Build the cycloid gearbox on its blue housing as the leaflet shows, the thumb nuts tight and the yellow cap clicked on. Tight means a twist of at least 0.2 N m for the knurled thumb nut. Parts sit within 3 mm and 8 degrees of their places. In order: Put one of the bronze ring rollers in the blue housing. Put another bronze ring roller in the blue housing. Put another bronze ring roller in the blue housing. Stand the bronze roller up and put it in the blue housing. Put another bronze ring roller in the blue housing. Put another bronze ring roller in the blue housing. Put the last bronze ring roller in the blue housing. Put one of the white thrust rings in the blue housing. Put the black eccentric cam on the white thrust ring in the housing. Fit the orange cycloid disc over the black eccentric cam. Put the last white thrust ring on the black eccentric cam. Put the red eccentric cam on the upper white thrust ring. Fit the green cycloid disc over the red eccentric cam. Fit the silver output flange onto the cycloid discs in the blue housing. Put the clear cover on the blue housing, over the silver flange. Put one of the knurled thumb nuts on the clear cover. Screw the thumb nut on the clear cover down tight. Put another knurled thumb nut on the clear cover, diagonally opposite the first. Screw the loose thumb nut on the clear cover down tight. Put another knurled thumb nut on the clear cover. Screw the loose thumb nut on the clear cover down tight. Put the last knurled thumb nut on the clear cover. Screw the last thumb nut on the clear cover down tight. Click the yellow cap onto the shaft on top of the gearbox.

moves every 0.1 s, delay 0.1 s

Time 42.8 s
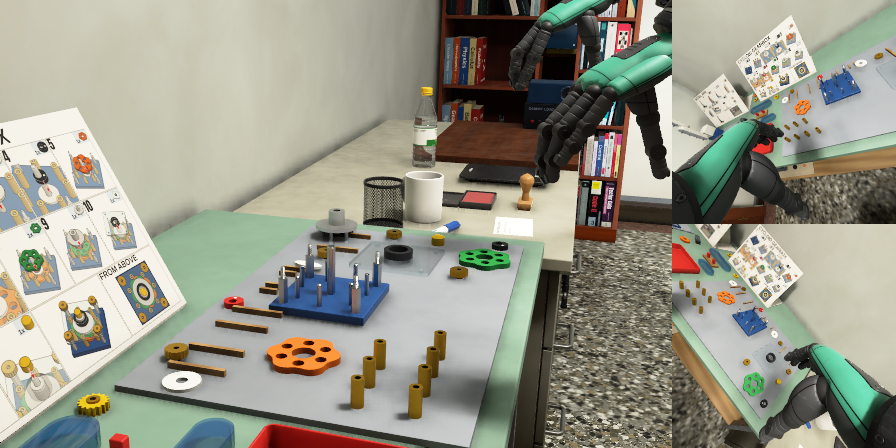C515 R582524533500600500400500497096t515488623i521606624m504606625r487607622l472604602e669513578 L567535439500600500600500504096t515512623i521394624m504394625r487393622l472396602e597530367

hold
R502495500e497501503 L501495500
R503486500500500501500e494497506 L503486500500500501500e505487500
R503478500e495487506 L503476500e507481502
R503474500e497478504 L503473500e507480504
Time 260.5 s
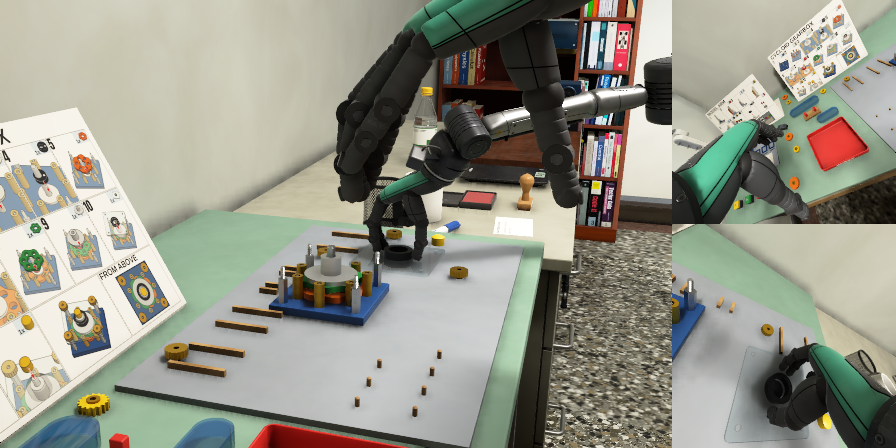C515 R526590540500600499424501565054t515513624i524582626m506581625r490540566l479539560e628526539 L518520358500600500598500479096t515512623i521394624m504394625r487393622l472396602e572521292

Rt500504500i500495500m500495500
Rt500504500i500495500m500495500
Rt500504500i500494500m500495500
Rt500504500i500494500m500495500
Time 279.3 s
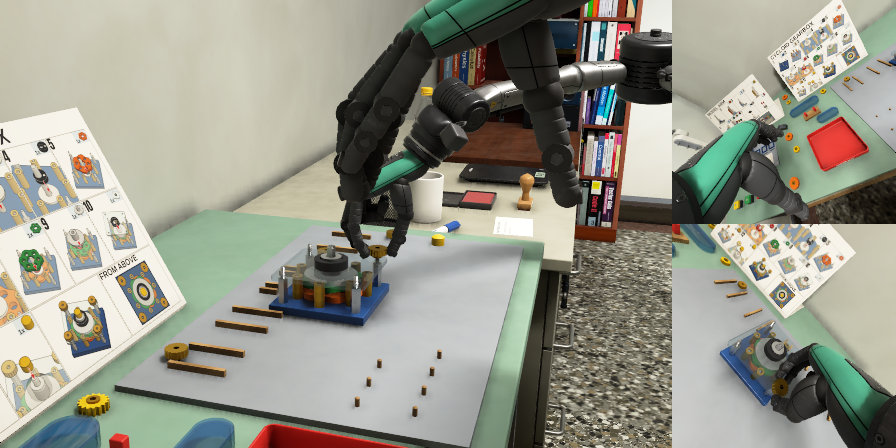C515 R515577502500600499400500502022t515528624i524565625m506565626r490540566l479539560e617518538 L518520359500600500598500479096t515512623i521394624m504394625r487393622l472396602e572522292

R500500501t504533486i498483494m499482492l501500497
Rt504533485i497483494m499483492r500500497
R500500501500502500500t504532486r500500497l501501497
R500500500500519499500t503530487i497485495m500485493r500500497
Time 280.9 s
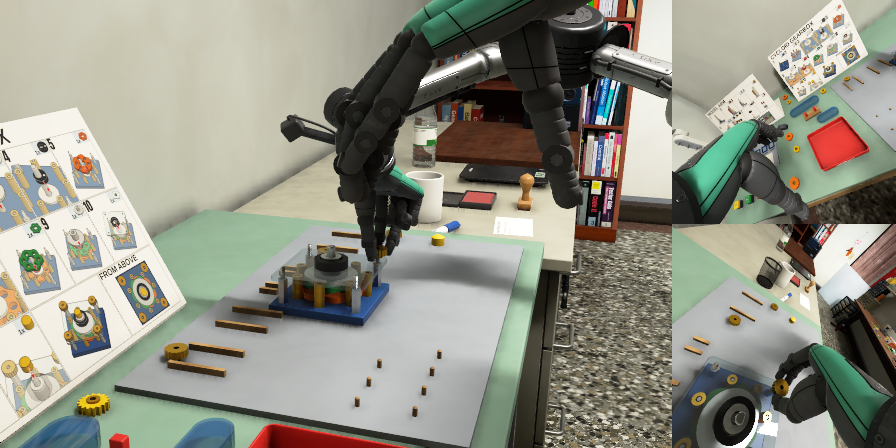C515 R515578502499600500557501582019t515529624i524563625m506563625r490541557l478542551e577509516 L518520358500600500598500479096t515512623i521394624m504394625r487393622l472396602e572522292

R500500500500512499500t500498500i500502500m500502500
R501500500500484500500t500498500i500502500m500503500
R501500500499461500500t501497500i500504500m500504500
R501499500499449500500i500503500m500503500
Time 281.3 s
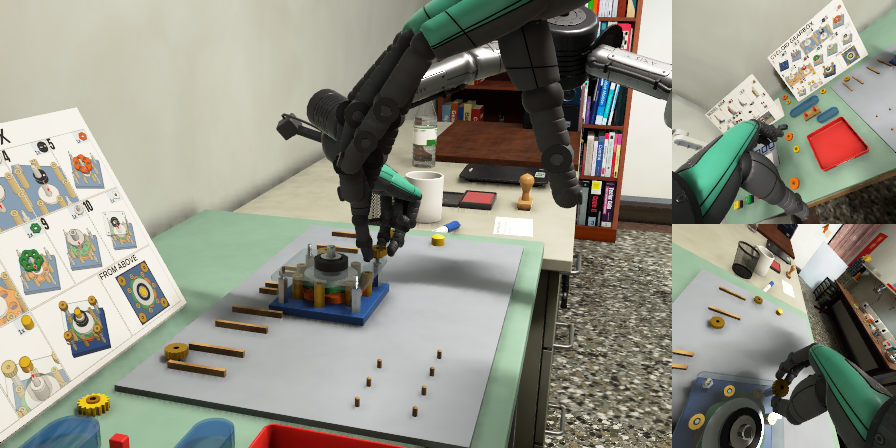C515 R515578502500600499560500580024t515526624i524565625m505566625r490540557l478541552e574510512 L518520358500600500598500479096t515512623i521394624m504394625r487393622l472396602e572522292

R501499500500446500500r500500502l500499501
R500499500500446501500r500500504l501498503
R500499500500447501500m501501500r500499504l500499502
R501499500500447501500i500501500r500500506l501498503
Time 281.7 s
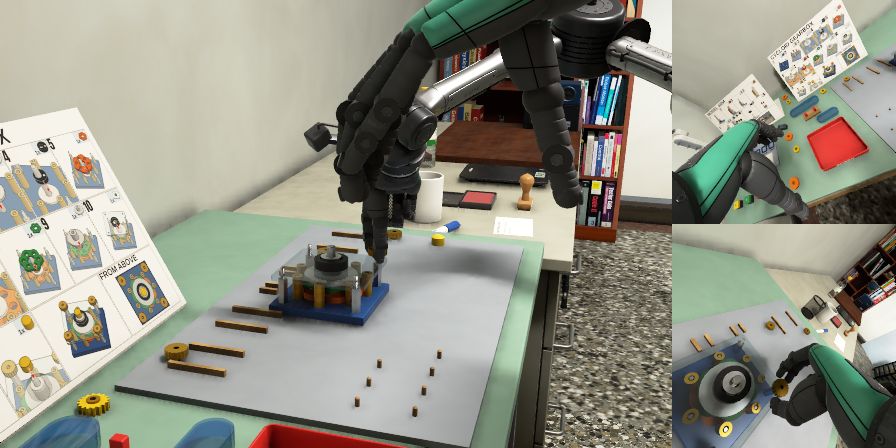C515 R515578502500600499485501599029t515524624i524568625m506568625r490540560l478540554e586506522 L518520358500600500598500479096t515512623i521394624m504394625r487393622l472396602e572522292

R501500500500447500500l501499505
R500500500500447500500
R500500501500447500500t500501500i499499500m500499500r500500503
R501500501499449501500t500504500i499495500m500496500
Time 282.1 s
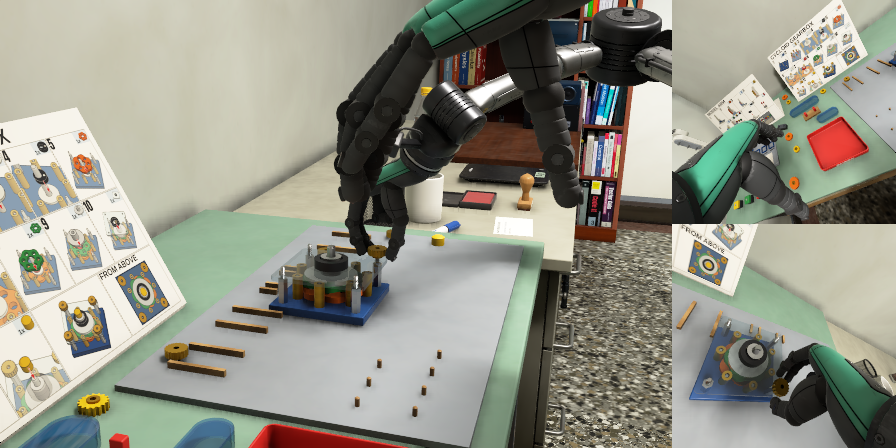C515 R516578502501600499420501559030t515524624i524569625m506569625r490540565l479539559e603511533 L518520358500600500598500479096t515512623i521394624m504394625r487393622l472396602e572522292

R500499501499451501500r500500501l500500501e533522513
R500499501499464501500t500504500i500496500m500496500
R499500502499483501500t500503500i500501500m500501500
Rt499499500i500499500m500499500
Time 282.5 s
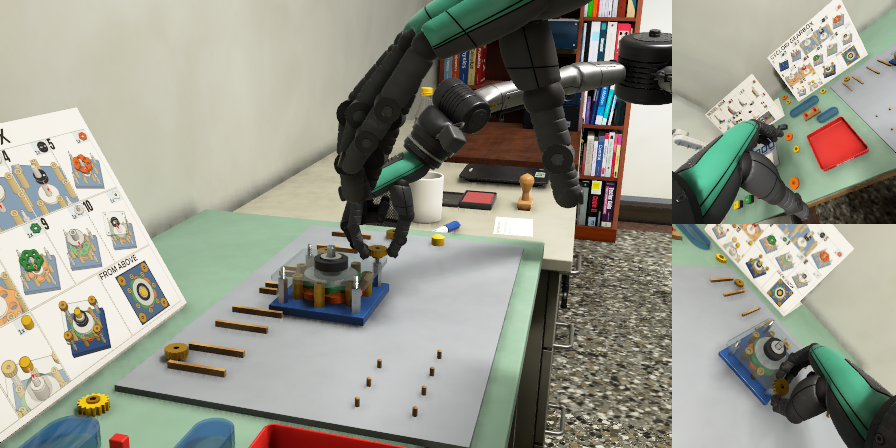C515 R516578502500600500400500503023t516528624i524565626m506565625r490540566l479539560e616519538 L518520359500600500598500479096t515512623i521394624m504394625r487393622l472396602e571522292

R500499500t501516495i499491497m499492497r500500498l500501499
Rt503532487i498483494m499484493r500500497l501500497
R500500500499514499500t505540480i497478491m499480490e496502500 Le500499500
R501500500500534499500t505538481i497480492m499482491r500500497l501500497
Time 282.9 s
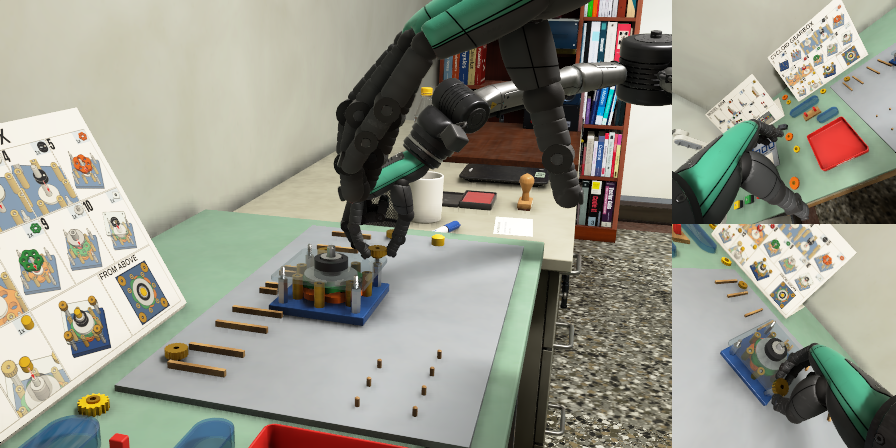C515 R516578502500600499400500504019t515530623i524564625m506563624r490540564l479539558e617519538 L518520359500600500598500479096t515512623i521394624m504394625r487393622l472396602e571522292

R500500500500547500500t505535484i497481493m499484493r500500497l501500497
R500500500500553500500t504533485
R500500500501554500500t504532486i498482494m501486494r500500497l500500498
R500500500501554499500t504528489i498484495m501488495r500500497l500500498
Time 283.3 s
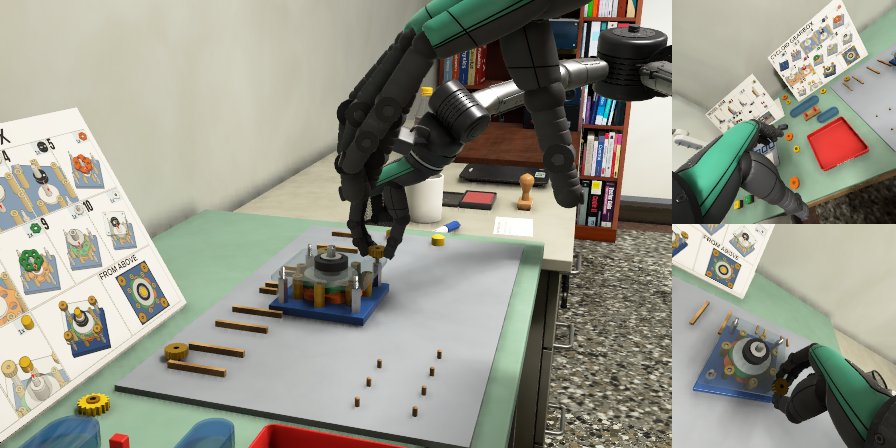C515 R516578502500600498425501566018t515531623i523564625m505562624r491540561l480539555e607517535 L518520358500600500598500479096t515512623i521394624m504394625r487393622l472396602e572522292

R500500500501554499500t503525491i498486496m500489496l500500498e453485473
R499500500501555499500t503522492i498488496m499491496r499501498l500501498
R500500500501555499500t503519494i498490497m500493497
R500501500500554499500t503516495i499492497m500494498r499501499e466495471
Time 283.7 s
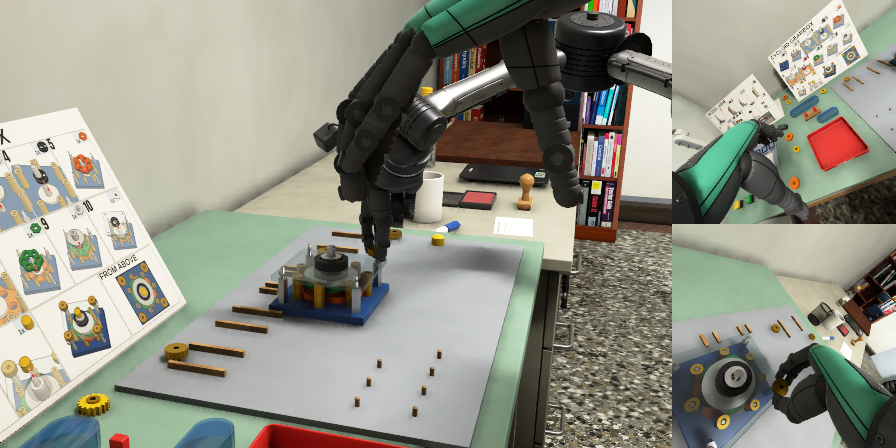C515 R516578502500600499495501600018t514530624i524563625m506563624r490540558l479540552e588512526 L518520358500600500598500479096t515512623i521394624m504394625r487393622l472396602e572522292

R500500501500554499500t501508498i499496499m500497499e471490470
R500500501500554499500t499500500i500499500m499500500r501499501l500499501e474493471
R500500500500542500500t500499500i500501500m500501500
R500500500500520500500i500502500m500501500
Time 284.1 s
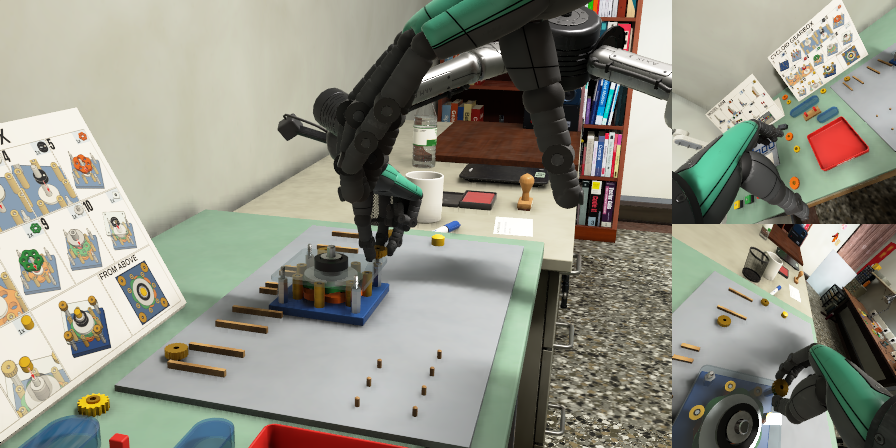C515 R515578502500600499566500575021t514528624i524564625m506564625r490540558l479540552e575510514 L518520358500600500598500479096t515512623i521394624m504394625r487393622l472396602e572522292

R501500500500493500500t501499500i500503500m500502500
R501499500500467500500t501498500i500503500m500502500e512488509
R501499500500452500500t500497500i500503500m500504500
R501499500500447500500m500502500
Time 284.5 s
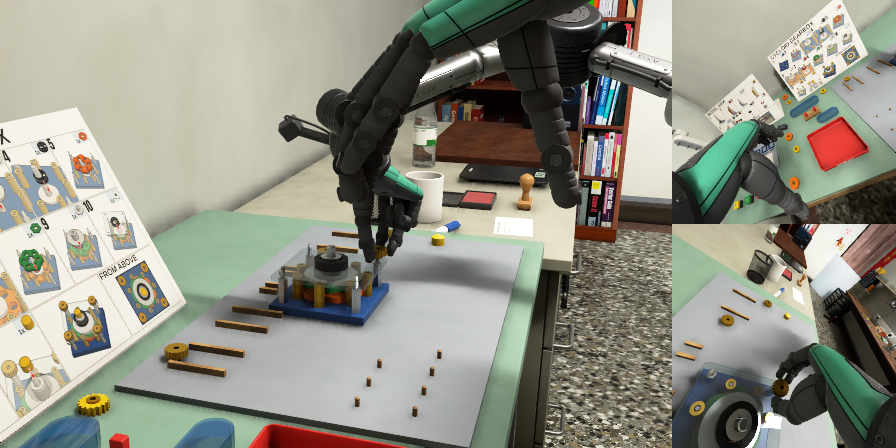C515 R515578502500600499549501587026t514526624i524567625m506566625r491539559l479539553e576509514 L518520358500600500598500479096t515512623i521394624m504394625r487393622l472396602e572522292

R500500500500446500500t500499500r499500503l500500503
R500500501500447500500m500501500
R500499501500447500500l501499503
R501499500500447500500t501501500m501501500r500501504l500500502
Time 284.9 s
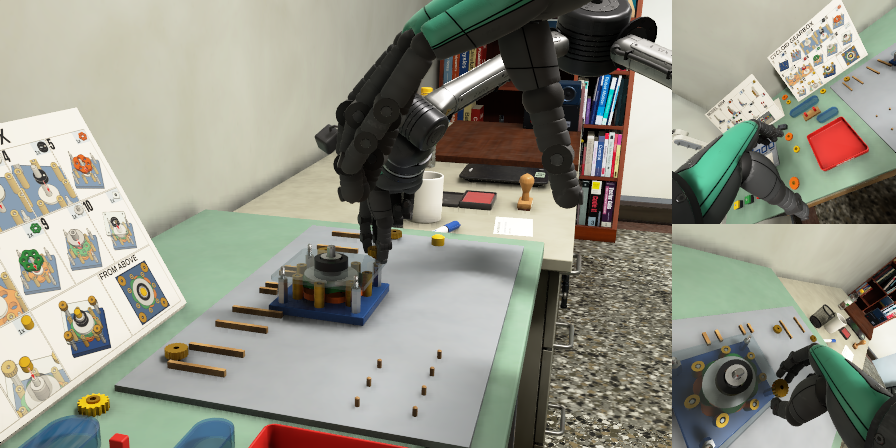C515 R516578502501600499472501596029t514524624i524568625m506568625r490539561l478539556e588506524 L518520358500600500598500479096t515512623i521394624m504394625r487393622l472396602e572522292

R501500500500447500500r500501504
R501500500499447501500l500500502e546526525
R500499501499448501500t500504500i500495500m500496500r500500502l500500503
R500499502499450501500
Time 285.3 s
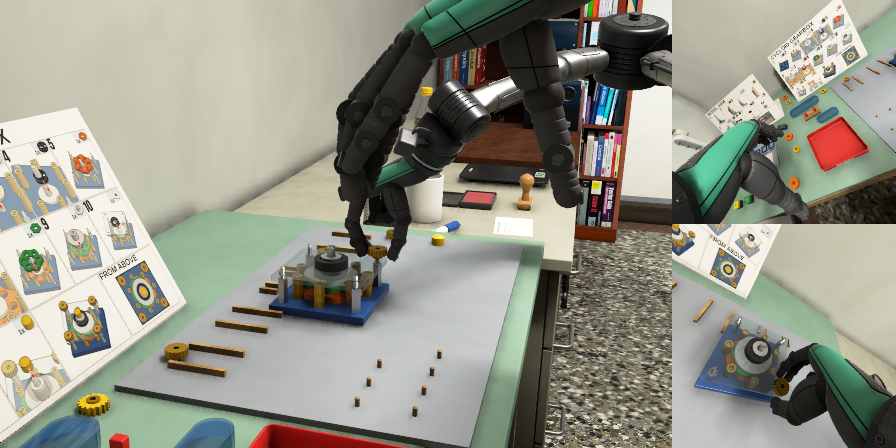C515 R516578502501600499412501548029t515525624i524568625m507569625r490540565l478539558e607512534 L518520358500600500598500479096t515512623i521394624m504394625r487393622l472396602e572522292

R500499501499459501500t500504500i500495500m500496500
R499500501499478501500t500504500i499500500m500499500
R500500501t501510497i499494498m500495498r500500499l501500499
Rt503526490i498486495m499488495r500500497l501500497
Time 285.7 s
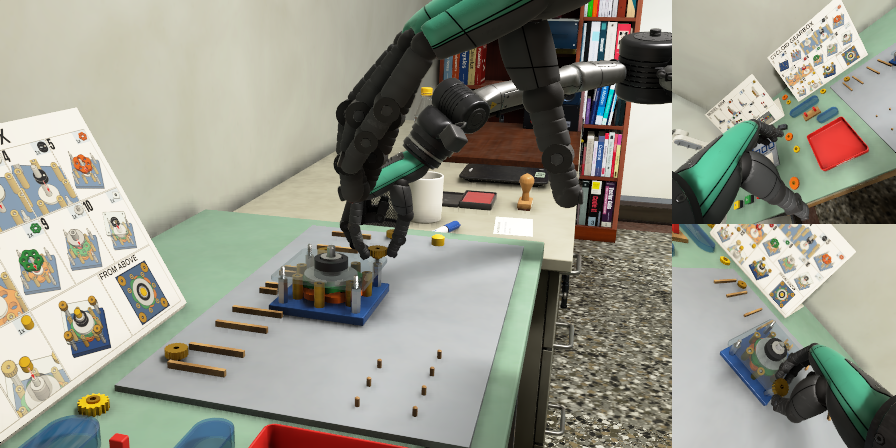C515 R516578502500600499400500503022t515528624i524565626m506565625r490540566l478539560e617518538 L518520359500600500598500479096t515512623i521394624m504394625r487393622l472396602e572522292

Rt504537482i497479492m499482491
R500500500500508500500t504534484i497481493m499483492r500500497e497502501
R500500500500527500500t503533485i497481493r500500497l501501497
R499500500500544499500t503530487i497482494m500485494
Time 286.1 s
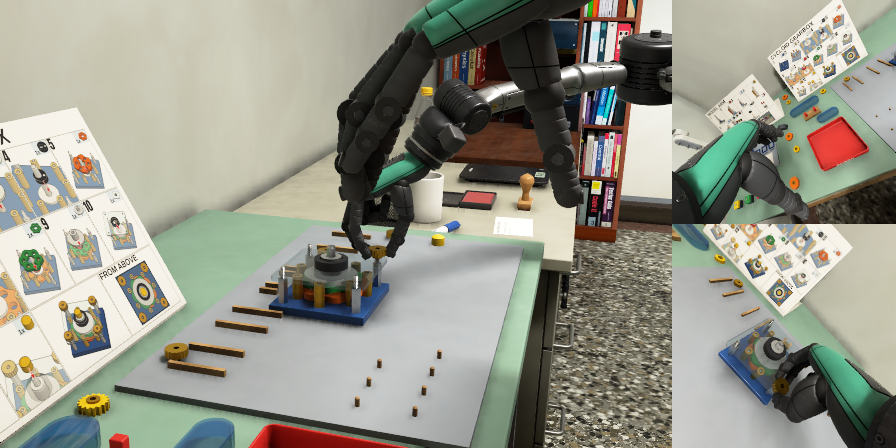C515 R516578502500600499401500512017t515532623i524564625m506564624r490540563l479539557e617519538 L518520358500600500598500479096t515512623i521394624m504394625r487393622l472396602e572522292

R499500500500551500500t503528488i497483494m500486494r500500497
R500500500500553500500t503525490i497486495m500488495r500500497l500500498
R500500501500554500500t504521492i497489496m499490496l500500498
R500500501501555499500t503517494i497490497m499492497r500501497l500500498
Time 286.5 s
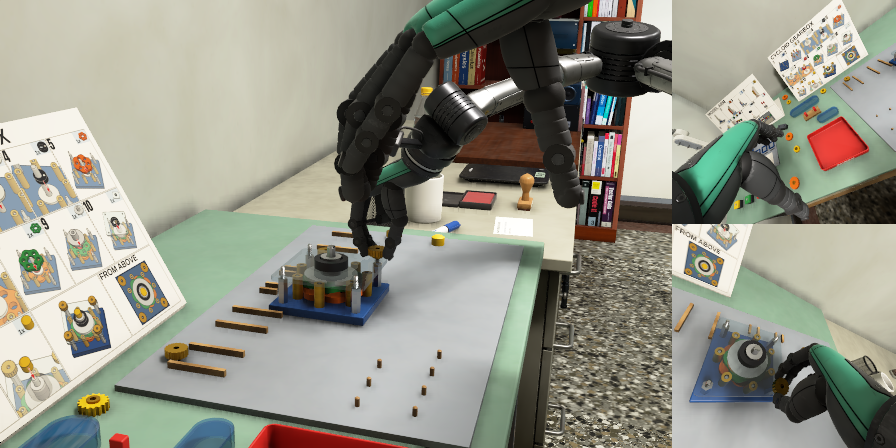C515 R516578502500600498435501576017t514531624i525563625m506564624r490540559l479540554e604515534 L518520358500600500598500479096t515512623i521394624m504394625r487393622l472396602e572522292

R500500501501555499500t503515496i498492498m500493498l500501498e454490471
R500500501500554499500m500494498
R501500500500554499500t502517495r499501499e464497471
R501500500500554499500t502512497i499495499m500496499e468494470
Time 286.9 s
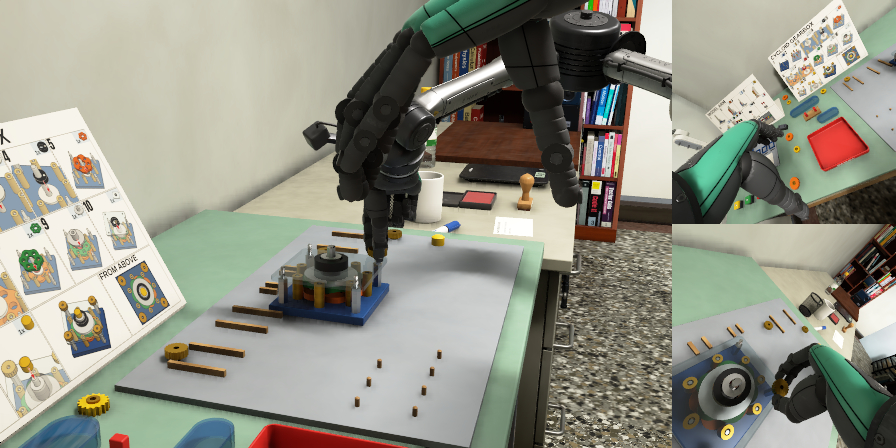C515 R515578502499600499509501600018t515529624i524562625m506563625r491541557l479541552e585512524 L518520358500600500598500479096t515512623i521394624m504394625r487393622l472396602e572521292

R500500500500554499500t500503499i499499499m500499499r500500501e473491470
R500500500500547500500t500499500i500501500m500501500r501499501
R501499501500526500500t500499500i500502500m500502500e491499489
R501500501500501500500t500498500i500502500m500502500
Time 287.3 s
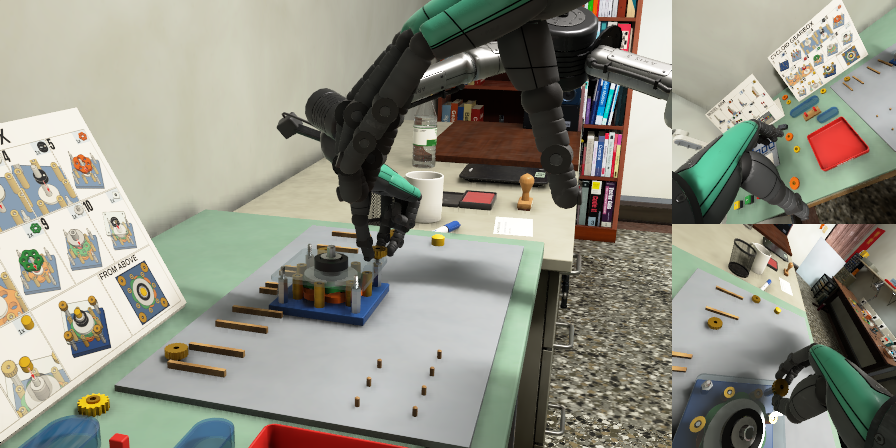C515 R515578502500600500572500569021t514528624i524564625m506564625r491540557l479541551e574510513 L518520358500600500598500479096t515512623i521394624m504394625r487393622l472396602e572522292

R500499500500474500500t500498500i500503500m500503500
R500500500500455500500t501497500i500503500
R501499500500447500500
R501499500500446500500i500502500m500501500r499499502l500499503
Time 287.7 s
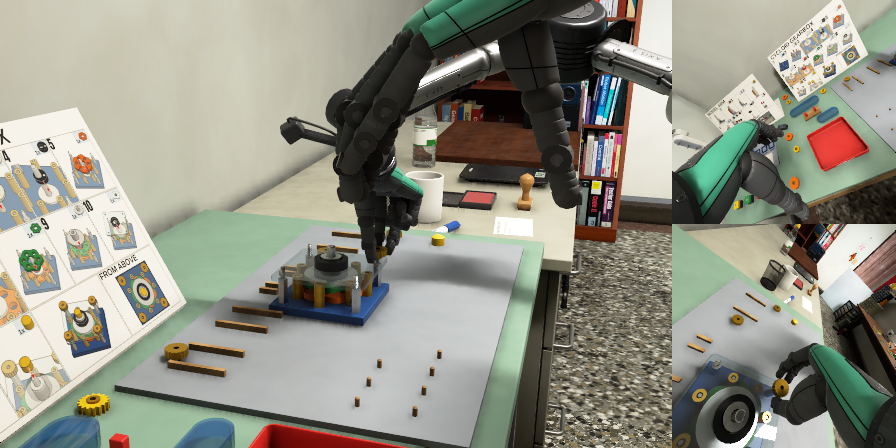C515 R515578502500600499536501593027t514525624i524567625m506567625r491540557l479541551e577507515 L518520358500600500598500479096t515512623i521394624m504394625r487393622l472396602e572522292

R500499500500447500500t501500500m500501500r499501505
R500500500500447500500t500501500r499501505
R501500500500447500500m500501501r500500504l500499505
R501500500499447500500r500500502
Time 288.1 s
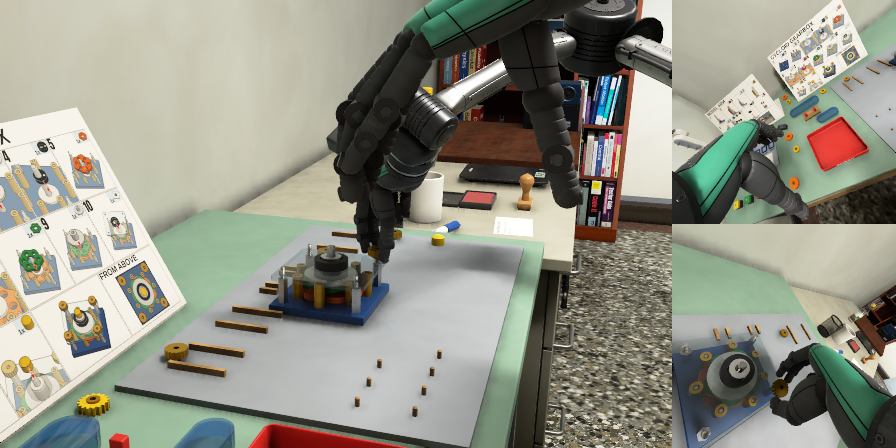C515 R516578502501600499459501591029t515525624i524569625m506568625r490541562l478540554e591506525 L518520358500600500598500479096t515512623i521394624m504394625r487393622l472396602e572522292

R500499500499447501500i499500500r500500502e547525527
R500500500499447501500t500504500i499496500m500496500r500500503l501500502
R501500501500449501500t500505500i500495500m500494500
R500499501499454501500i500495500
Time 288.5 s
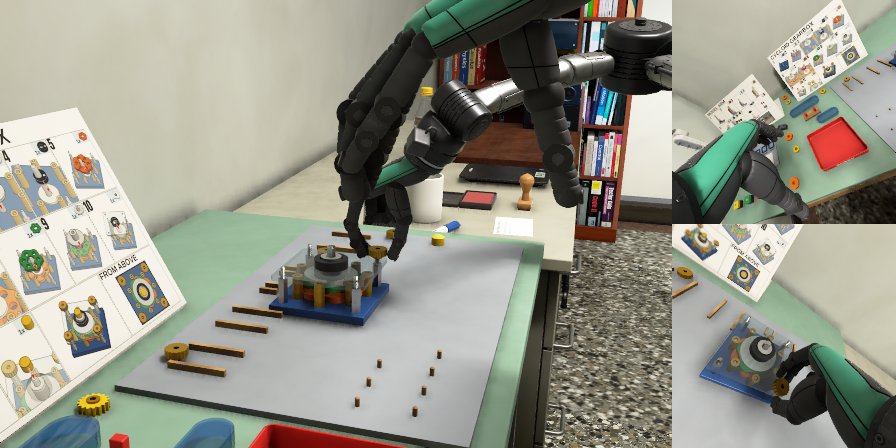C515 R516578502501600499407501536025t515527624i523567625m506567626r490540565l479539559e609514536 L518520359500600500598500479096t515512623i521394624m504394625r487393622l472396602e572522292

R499499501499472501500t500499500i500499500m500499499
R500499501499490501500t501513496i499493498m500493497r500500499l500500499
Rt502527490i498487495m500488494r500500497l500500497
Rt503533486i498484494m500485493
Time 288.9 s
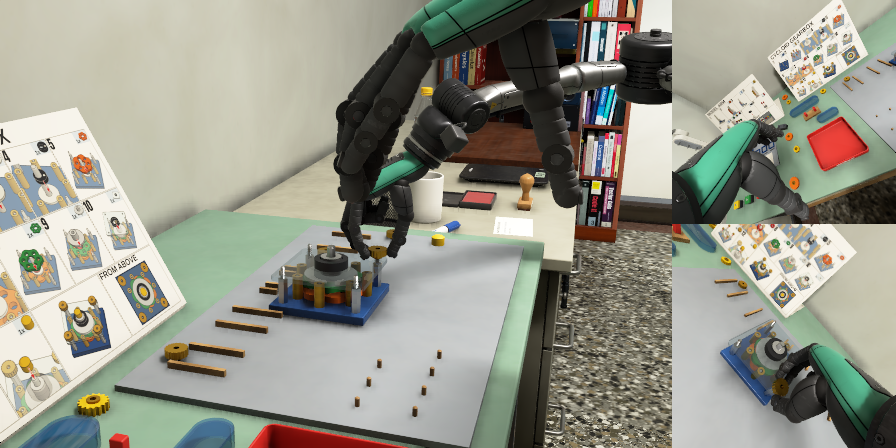C515 R516578502500600499400500502020t515529624i524565626m506564625r490540566l479539559e617518538 L518520358500600500598500479096t515512623i521394624m504394625r487393622l472396602e572522292

Rt504531487r500500497
Ri497484494m499485493r500500497l501501497
Rt504529488i497484495m499486494
R500498500t504527489i497485495r500500497
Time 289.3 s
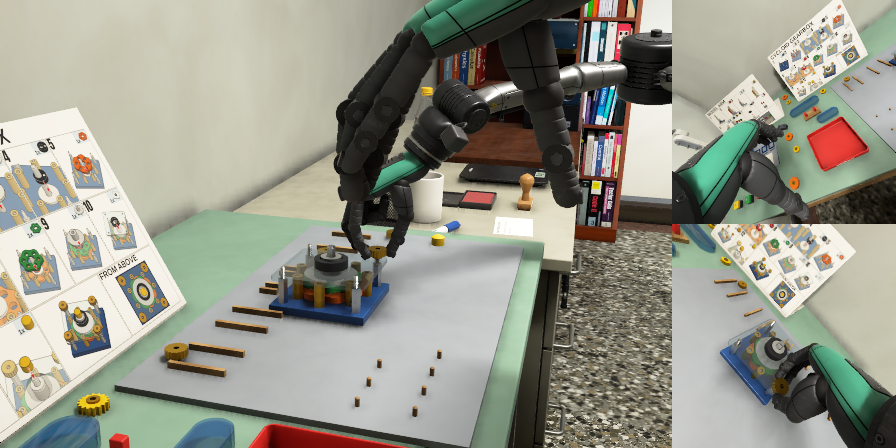C515 R516578502500600499400500503018t515531624i524564625m507563625r490540562l479539555e617519538 L518520359500600500598500479096t515512623i521394624m504394625r487393622l472396602e572522292

Rt504525490i498486495m499488495r500500497l500500498
Rt503523492i498487496m499489496l500500498
Rt503521493i498488497m499490497r500501497
Rt503520494i498489497m499491497l500501498
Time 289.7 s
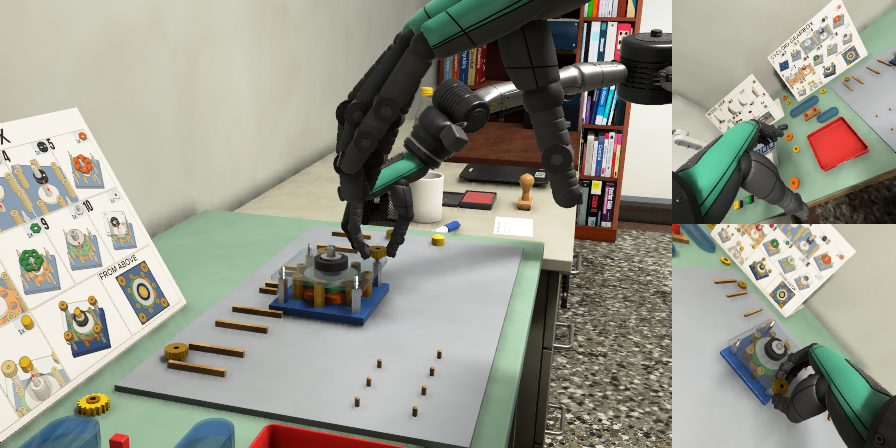C515 R516578502500600499400500503019t515530624i524564625m506563625r490540559l479540553e617519538 L518520359500600500598500479096t515512623i521394624m504394625r487393622l472396602e572522292

R500499500500511499500t503518494i498490497m500492497e496502501
R501500500500531499500t502516495i499491497m500493497r499501499
R501500500500546500500t501513496i499493498m500495498l500501499
R500499499500552500500t501513496i499491497m500494497r499502499
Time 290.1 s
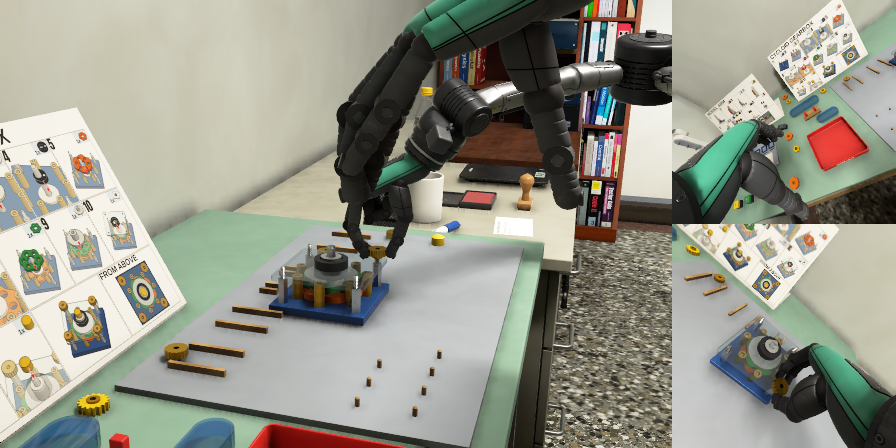C515 R516578502501600498405501531019t516530624i524565626m506564625r490541557l479541551e615519537 L518520358500600500598500479096t515512623i521394624m504394625r487393622l472396602e571523292

R500499499501554500500t501516495m500493497
R500499500501554499500t502517495i499490497
R500499500501554499500t502519494i498490497m499492497e452488473
R500499500500555499500t503520493e456489471
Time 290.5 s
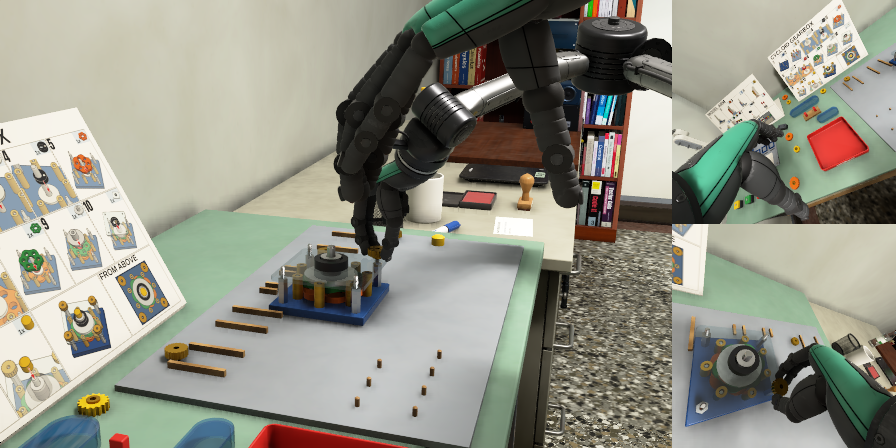C515 R516578502500600498455501589019t515529624i524564625m507563625r490543556l478542551e598514531 L518520358500600500598500479096t515512623i521394624m504394625r487393622l472396602e571522292

R500499500500555499500
R500499500501554499500e465497471
R500499501501554499500t502511497i499495499m500496499e470492470
R501499501500554499500t500501500i500499500m500499500e476491472
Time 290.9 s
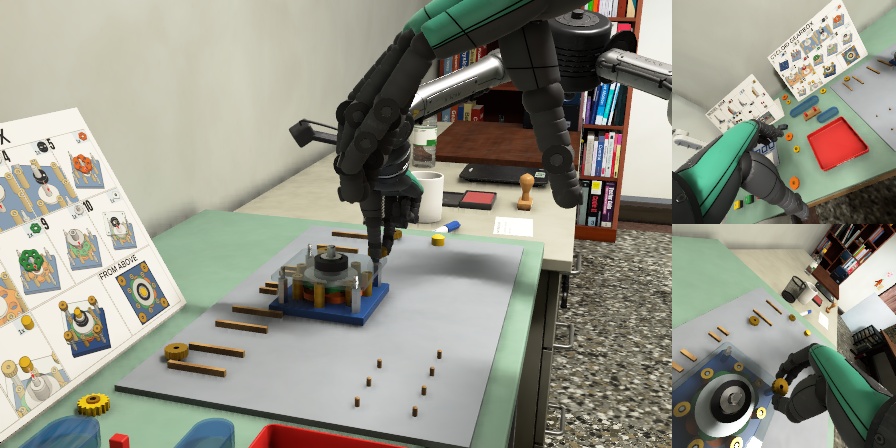C515 R515578502499600499532501595019t515530624i523564625m506563625r490543556l478542551e581511520 L518520358500600500598500479096t515512623i521394624m504394625r487393622l472396602e572522292

R501499501500544499500t500499500i500501500m500501500
R500499501500522499500t500499500i500502500m500502500
R501499500499495500500t501499500i500503500m500503500e500495499
R501499500499469500500t501499500i500503500m500503500
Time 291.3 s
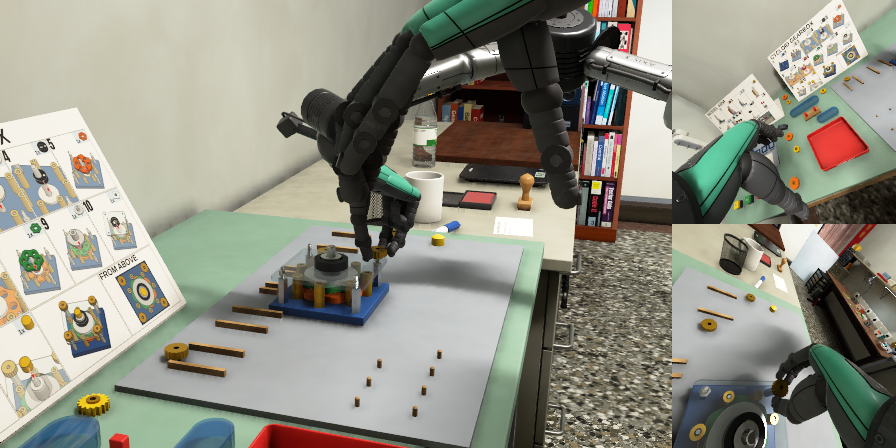C515 R515578503500600500572500569024t514526624i523565625m506565625r490543556l478542551e573510512 L518520359500600500598500479096t515512623i521394624m504394625r487393622l472396602e572522292

R501499500500453500500t501498500i500503500
R501500500500448500500
R501500500500447500500t500499500m500501500r500499502l500499502
R500500500500447500500m500501500r500499504l500499503
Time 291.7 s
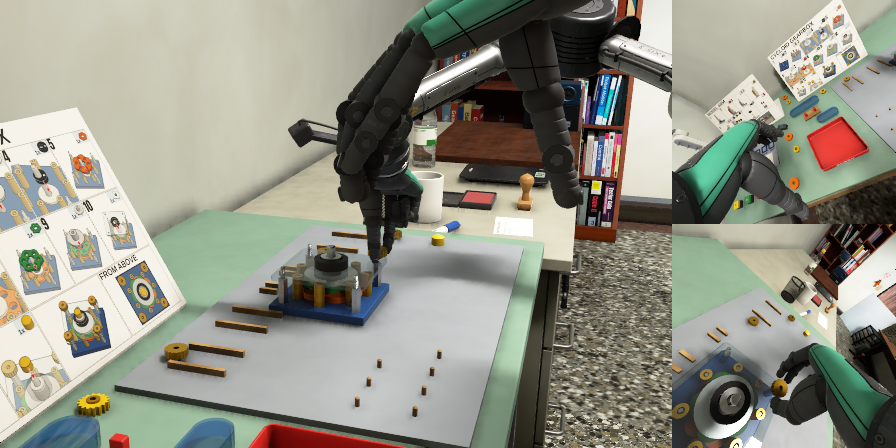C515 R516578503500600499514501599028t515525624i523569625m506567625r490543556l478542551e581506518 L518520358500600500598500479096t515512623i521394624m504394625r487393622l472396602e572522292

R500499500500447501500r501497505l501498506
R501500500500447501500r500499506l500500504
R501500500500447500500m501501500l500500502
R501500500499447500500r500500504l500500502e546527526
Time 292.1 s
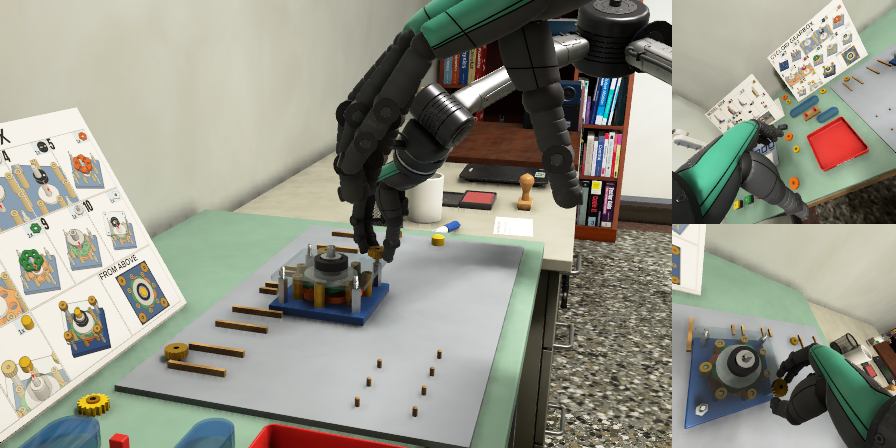C515 R516578502501600499439501579029t515524624i523569625m506568625r490540562l478540556e597507529 L518520358500600500598500479096t515512623i521394624m504394625r487393622l472396602e572522292

R500500501499447500500t500505500i500495500m500495500r500500503l501499504
R500500502499449501500m500495500
R500499501499457501500t500505500i500495500m500495500
R500499501499476501500t500502499i500498499m500499499
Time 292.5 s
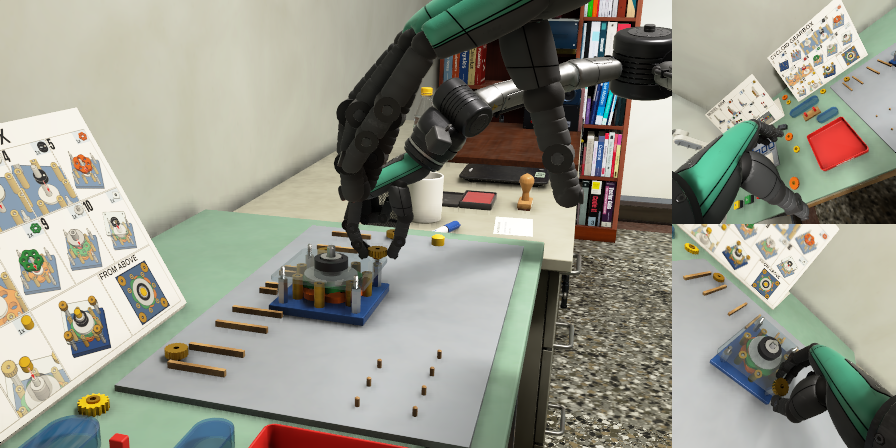C515 R516578502501600500401501516022t515528624i524566626m506565626r490540566l479539560e614517537 L518520359500600500598500479096t515512623i521394624m504394625r487393622l472396602e572522292

Rt501511497i499494498m500495498r500500499l500500498
Rt502522492i498489496m499490495r500500497
Rt503526490i498486496m499487495l501500497
R500499500500506500500t503528489i498485495m499487494r500500497l501501497
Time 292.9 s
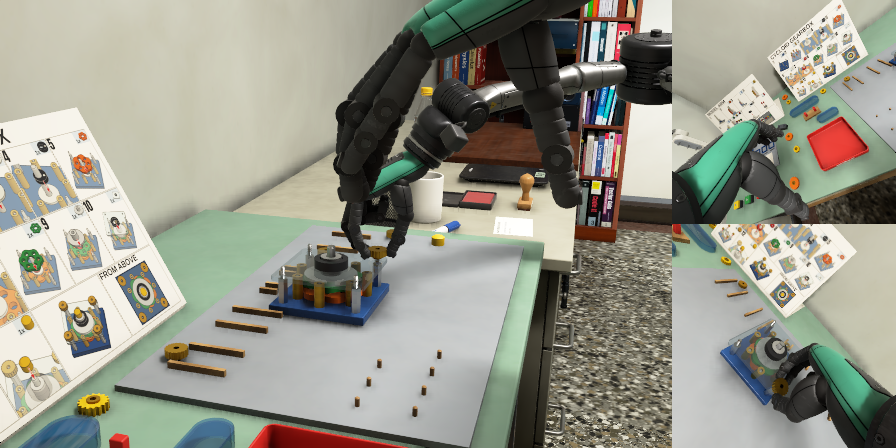C515 R516578502500600499400500503018t515531624i523564625m505563625r490540564l479539558e617519538 L518520358500600500598500479096t515512623i521394624m504394625r487393622l472396602e572522292

R500499500500525500500t503529488i498484495m500486494r500500497e490500499
R500499500500543500500t503528489l500500498
R500499500500551500500r500500497l500500498
R500499500500554500500t503526490i498486495m500488495l500500498
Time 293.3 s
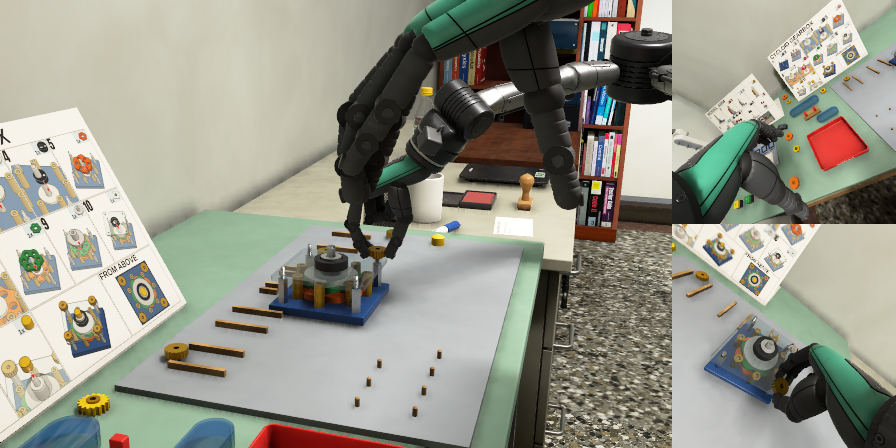C515 R516578502500600498410501543017t515531624i524564625m506563625r490540561l479540555e613518537 L518520358500600500598500479096t515512623i521394624m504394625r487393622l472396602e571523292

R500499500501555500500t502523492i498488496m500489496r500501497l500501498
R500499500501554499500t502520493i498489497m500491497r500501497l500501498e453487475
R500500501500554499500t502518494i498491497m500492497l500501498e454488471
R500499501500555499500t502516495i498492498m500493497r500501498l500501498
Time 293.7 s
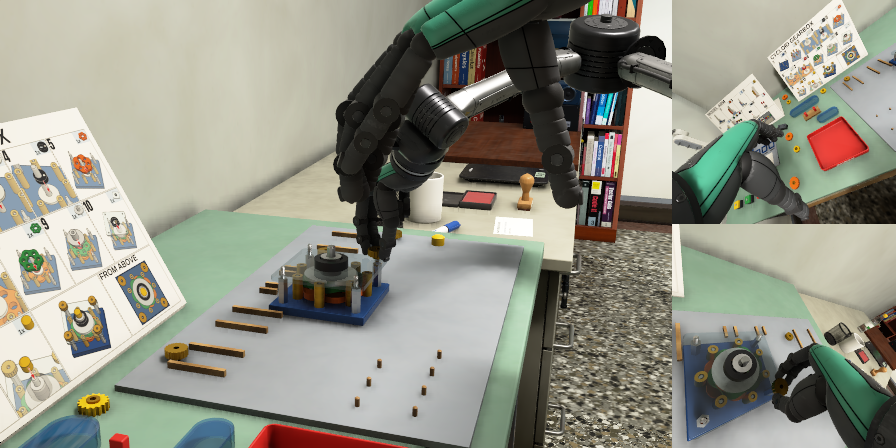C515 R516578502499600498467501594018t515530624i524563625m506563625r490541558l478541553e595513530 L518520358500600500598500479096t515512623i521394624m504394625r487393622l472396602e571522292

R500500501501555499500t502514496i498493498m500494498e464498472
R500500501500554499500t501510498i499496499m500496499e468496471
R501499501500554499500t500503500i500499500m500499500r500500501l500500501e472494471
R501499500500549499500t501500500i500501500m500501500r500499501e479499477
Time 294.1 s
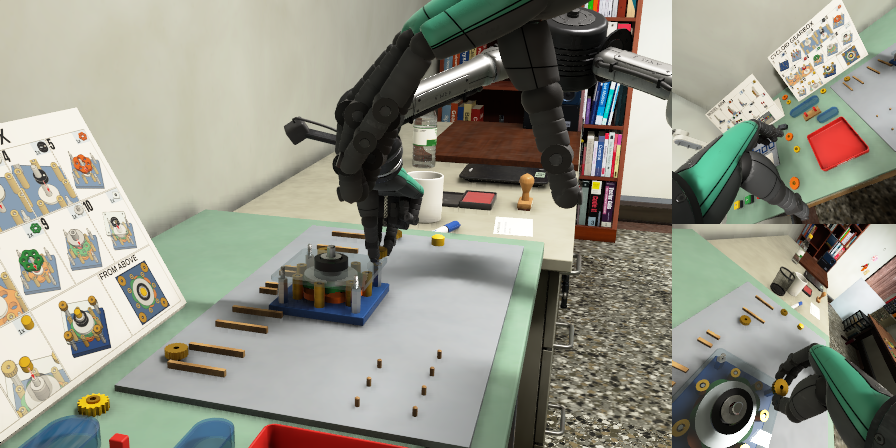C515 R515578502499600499545501589019t514529624i524563625m506563625r490542556l478542551e579511518 L518520358500600500598500479096t515512623i521394624m504394625r487393622l472396602e572522292

R501500500500529499500t501500500i500502500
R501500501500504499500t501499500i500502500m500502500
R501500501500476500500t501499500i500503500m500503500
R500499500500457500500t501497499i500503500m500504500
